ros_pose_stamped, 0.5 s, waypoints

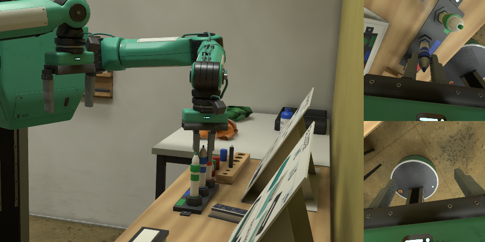R 458 -202 255, 0 0 -100, 0 -100 0, 110. L 653 71 115, 0 0 -100, -72 -70 0, 23. Base. Camera 1360 -1026 453, -57 80 -19, 81 58 4
right_pose: {position: {x: 0.4582, y: -0.2024, z: 0.2547}, orientation: {x: -1.000, y: 0.000, z: 0.001, w: 0.001}}
right_gripper: {position: 0.1100}
left_pose: {position: {x: 0.6527, y: 0.0711, z: 0.1150}, orientation: {x: 0.921, y: -0.390, z: -0.001, w: 0.000}}
left_gripper: {position: 0.0230}
base: {forward: 0.0000, left: 0.0000, turn_left: 0.000}

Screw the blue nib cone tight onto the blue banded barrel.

right_pose: {position: {x: 0.4584, y: -0.2022, z: 0.2551}, orientation: {x: -1.000, y: 0.000, z: 0.001, w: 0.000}}
left_pose: {position: {x: 0.6522, y: 0.0713, z: 0.1151}, orientation: {x: 0.601, y: -0.799, z: -0.004, w: 0.000}}
left_gripper: {position: 0.0167}
